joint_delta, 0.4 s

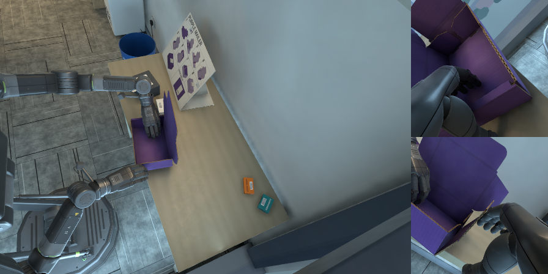R joints 7 15 -37 122 -12 -57 37, 435 -32 884, 43 21 -88, 87 17 47, 70, tips 15 4 125, 21 89 126, 4 89 125, -13 90 122, -27 89 109. L joints 51 28 -43 54 82 -79 -85, 542 225 799, 7 5 -100, 3 100 5, 86, tips 15 3 124, 21 -95 125, 3 -101 125, -13 -97 122, -27 -96 107. Torso joints 324. Base. Camera 460 -434 1862, 27 44 -86, 94 -30 14

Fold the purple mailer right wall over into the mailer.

R650609446468789510352501t500500500i500500500m500500500r500500500l500502499 L497494482495474510508499t500499500i499495500m502506501r500500500l500499500 B500500500
